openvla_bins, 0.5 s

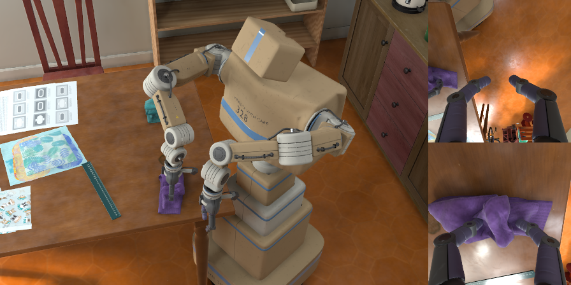R -155 174 1863, -9 62 78, -4 78 -62, 55, tips 0 -36 145, 0 36 147. L -24 258 1623, -12 72 69, 24 69 -68, 30, tips 0 24 146, 0 -23 147. Base. Camera 2265, 1 -70 -72

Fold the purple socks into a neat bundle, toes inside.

128 102 106 127 128 128 112 128 128 129 128 128 128 128 128 128 128 128 128 62 128 128 128 128 128 128 128 128 128
